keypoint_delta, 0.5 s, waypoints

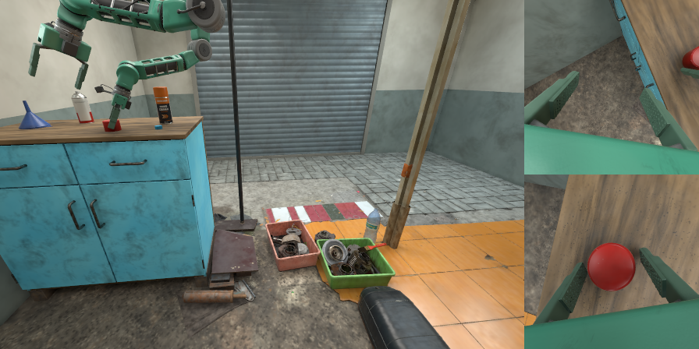R -679 183 992, -40 88 -27, -55 0 84, 87. L -660 -7 771, -50 86 -10, 48 36 80, 102. Base. Camera 1128, 0 40 92, 100 1 0

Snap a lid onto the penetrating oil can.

R499509499497501505503501496
